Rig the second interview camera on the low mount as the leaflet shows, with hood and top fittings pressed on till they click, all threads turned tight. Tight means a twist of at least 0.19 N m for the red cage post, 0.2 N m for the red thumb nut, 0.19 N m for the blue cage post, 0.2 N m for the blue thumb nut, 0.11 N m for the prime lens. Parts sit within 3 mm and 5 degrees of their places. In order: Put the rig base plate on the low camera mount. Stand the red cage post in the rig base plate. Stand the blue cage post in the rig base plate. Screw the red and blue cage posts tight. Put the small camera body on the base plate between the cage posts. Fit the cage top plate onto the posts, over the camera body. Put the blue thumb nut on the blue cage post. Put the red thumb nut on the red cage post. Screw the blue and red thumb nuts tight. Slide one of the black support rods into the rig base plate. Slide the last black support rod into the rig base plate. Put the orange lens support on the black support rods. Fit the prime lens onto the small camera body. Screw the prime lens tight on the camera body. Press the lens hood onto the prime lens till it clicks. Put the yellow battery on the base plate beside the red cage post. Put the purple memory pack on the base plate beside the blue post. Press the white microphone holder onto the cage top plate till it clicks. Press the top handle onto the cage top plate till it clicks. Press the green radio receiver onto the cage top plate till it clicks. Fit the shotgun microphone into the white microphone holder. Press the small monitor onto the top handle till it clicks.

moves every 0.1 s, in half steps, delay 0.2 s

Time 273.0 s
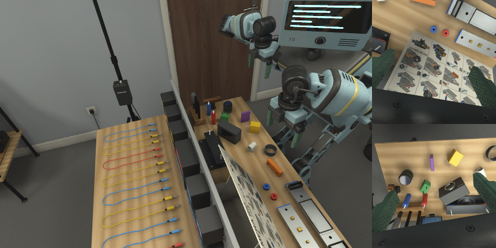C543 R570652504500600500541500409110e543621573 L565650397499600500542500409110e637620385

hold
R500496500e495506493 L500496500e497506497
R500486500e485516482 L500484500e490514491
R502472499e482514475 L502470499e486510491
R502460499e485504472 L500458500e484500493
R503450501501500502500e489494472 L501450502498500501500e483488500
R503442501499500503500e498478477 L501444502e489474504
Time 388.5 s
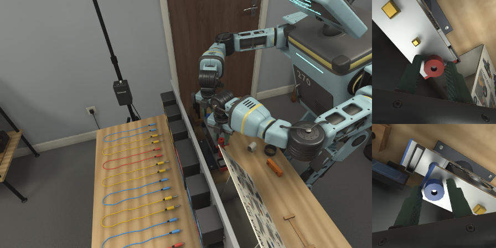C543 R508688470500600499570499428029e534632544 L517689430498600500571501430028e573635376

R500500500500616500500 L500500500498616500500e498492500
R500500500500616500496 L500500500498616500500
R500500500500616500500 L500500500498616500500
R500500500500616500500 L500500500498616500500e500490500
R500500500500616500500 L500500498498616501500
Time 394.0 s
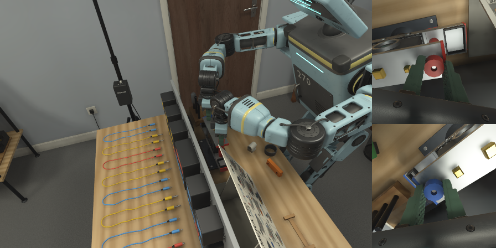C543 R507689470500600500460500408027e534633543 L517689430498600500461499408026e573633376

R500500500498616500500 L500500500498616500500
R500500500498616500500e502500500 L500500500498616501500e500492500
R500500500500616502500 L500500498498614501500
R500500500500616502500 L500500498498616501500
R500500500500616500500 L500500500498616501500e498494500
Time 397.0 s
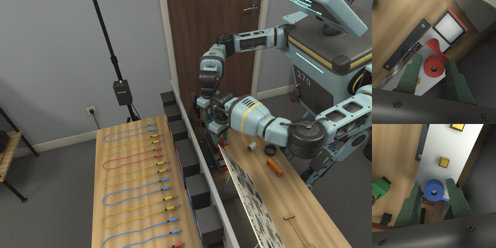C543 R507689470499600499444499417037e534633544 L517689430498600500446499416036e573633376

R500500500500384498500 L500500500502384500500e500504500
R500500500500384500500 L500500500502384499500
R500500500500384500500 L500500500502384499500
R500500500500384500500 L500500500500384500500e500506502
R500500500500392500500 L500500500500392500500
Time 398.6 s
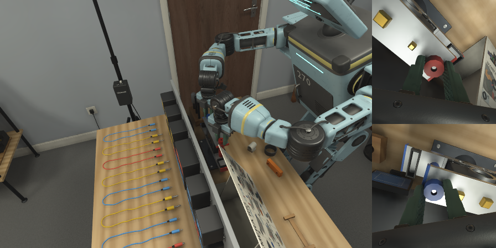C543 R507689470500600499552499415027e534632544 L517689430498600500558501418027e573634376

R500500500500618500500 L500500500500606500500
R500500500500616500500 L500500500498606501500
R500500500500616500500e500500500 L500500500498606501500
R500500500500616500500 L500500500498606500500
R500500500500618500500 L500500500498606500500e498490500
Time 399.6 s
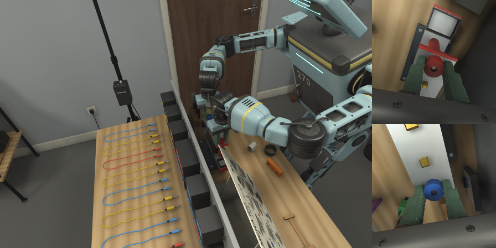C543 R508689470500600500400500505027e534635543 L517689430498600500402499479027e573632375

R500500500500616500500 L500500500498606500500
R500500500500616500500 L500500500500606502500
R500500500500616500500 L500500500500606502500e500492498
R500500500500618500500 L500500500498606501500
R500500500500618502500e500502500 L500500500498606500500
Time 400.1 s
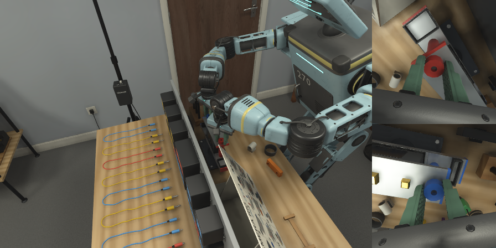C543 R508689470500600500458500591027e535638543 L517689430498600500429499570027e573630375

R500500500500616502500 L500500500498606500500
R500500500500616500500 L500500500500606500500
R500500500500616500500 L500500500500606500500e500494498
R500500500500602500510 L500500500498592500510
R500500500500520500500 L500500500500514500500
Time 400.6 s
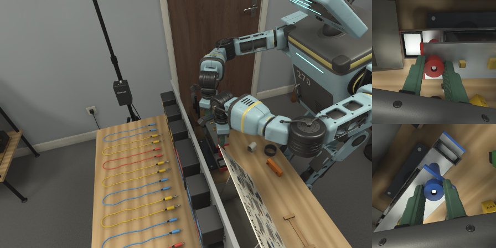C543 R508689470500600500561500579027e535640543 L517689430498600500520500598027e573630375

R500500500500432500500 L500500500500430500500
R500500500500390500500 L500500498500390500500e500500498
R500500500500382500500 L500500500502382500500
R500500500500382500500 L500500500502382500500
R500498500500382500500 L500500500500382500500e502500500
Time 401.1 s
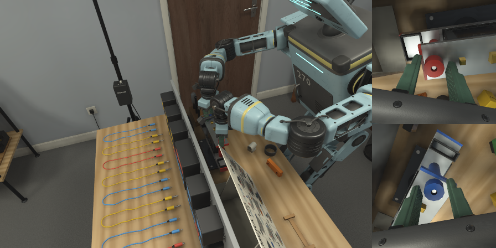C543 R508689470500600500538500592037e535639543 L517689429498600500490500599037e573630375

R500500500500382500500 L500500500500382500500
R500500500500382500500 L500500500502382500500
R500502500500382498500 L500502500502382500500e500504500
R500500500500382500500 L500500500502382499500
R500500500500382500500 L500498500502382499500
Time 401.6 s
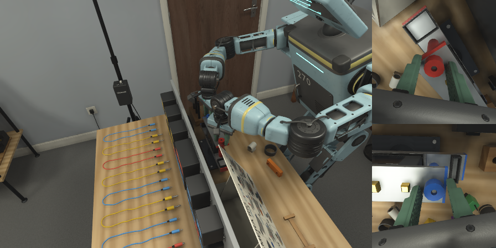C543 R508689470500600499435500576037e535636543 L517690429498600500407498536037e573631375

R500500500500382500500 L500500500500380500500e500504500
R500498498500382500500 L500498500500382500500
R500500500500390500500 L500500500502390500500
R500500500500430500500 L500500500502430500500
R500500500500474500500
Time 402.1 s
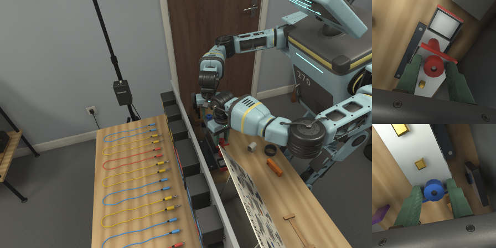C543 R508689470500600499403500477037e534635543 L517689430498600500425499433037e573633375

R500500500 L500500500500496500500
hold
hold
R500500500500550500487 L500500500500550500487e498490501
R500500500500598500500 L500500500498598500500
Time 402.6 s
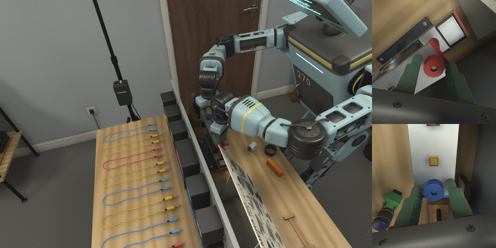C543 R508689470500600499410500457037e534634544 L517689429498600500441499419037e573633375

R500500500500616500500 L500500500498616500500
R500502500500618500500e500502500 L500502500498618500500e500494502
R500502500500618500500 L500500500498618500500
R500502500500618500496 L500498500498618500500
R500502500500618500500 L500498500500618500500e500494498
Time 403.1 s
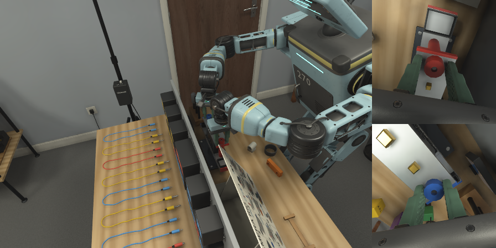C543 R508689470500600500410500544027e534635543 L517690429498600500400498496027e573631376

R500502500500618500500 L500498500500618500500
R500502500500620500500 L500498500498620501496
R500502500500620500500 L500498500498620501500e500494500
R500502500500618502500 L500498500498618500500
R500502500500618502500 L500500500498618500500
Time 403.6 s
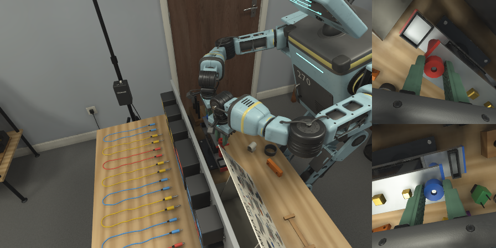C543 R507689470500600500499500600027e535638543 L517690429498600500452499588027e573630376

R500502498500618500500 L500500500498618500500e500494498
R500502498498602500510 L500500500500602500510
R500502498498522500500 L500500498500522500500
R500500500500436500500 L500500498500436500500
R500498502500394500500 L500500500500394500500e500498500
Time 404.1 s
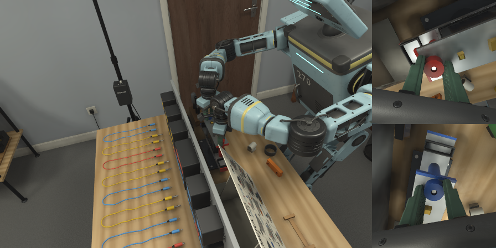C543 R508689470500600499582500557037e535641543 L517690430498600500545500589034e573630375

R500500500500386500500 L501500502500386500500
R500500500500384500500 L500498502500384500500
R500500500500384500500 L500500500502384500500e500502500
R500500500500386500500 L500500498502386500500
R500500500500386500500 L500500498502386500500
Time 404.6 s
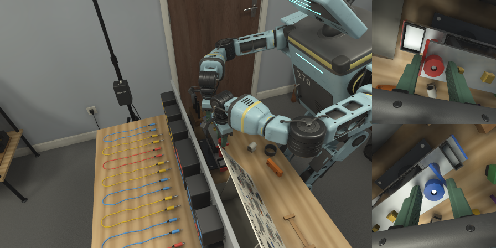C543 R508689470500600499498501600037e535638543 L517689430498600500451500587037e573630376

R500500500500386500500 L500502500502386500500e500504500
R500498500500394500500 L500500500502394499500
R500500500500432500500 L500500500500432498500
hold
R500500500500496500500 L500500500500496500500
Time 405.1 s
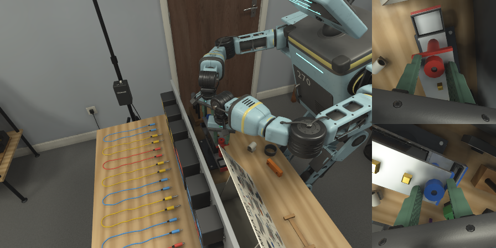C543 R508689470500600499415500552037e535636543 L517689429498600500400498506037e573631375

hold
hold
L500500500500548500463
L500500500498588500500e500494502
L500500500498576500500
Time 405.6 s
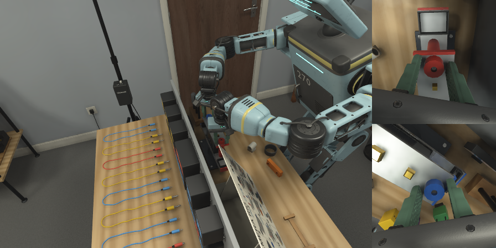C543 R508689470500600499412500548037e535636543 L517690429498600500401498514034e573632375

L500500500500546500500
L500500500500532500500
L500500500500528500500
L500500500500528502500
L502500500500528502500
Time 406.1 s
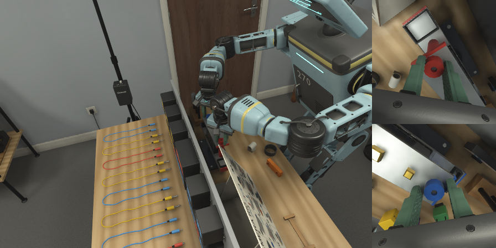C543 R508689470500600499412500548037e535636543 L517690429499600500419499559026e573631376

L502500500500528500500
L502500500500528500500
L502500500500528500500
L502500500500528500500e500492498
L502500500500528500500
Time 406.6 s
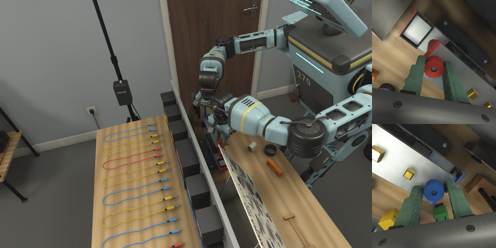C543 R507689470500600499412500548037e535636543 L517690429498600500437499578026e573631375

L502500500500528500500
L502500500500528500500
L502500500500528500500
L502500500500528500500
L502500500498528500500
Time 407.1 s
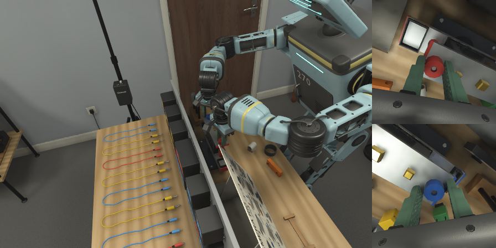C543 R507689470500600499412500548037e535636543 L517690429498600500457499590026e573630375

L502500500498528500500
L502500500500528500500
L502500500500528500500
L502500500500528500500
L502500500500528500500
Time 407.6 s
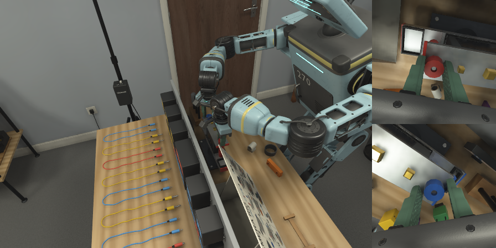C543 R507689470500600499412500548037e535636543 L517690430498600500485500599026e573630375

L502500500498528500500
L502500500498528500500e500492500
L502500500500528500500
L500500500500494500500
hold
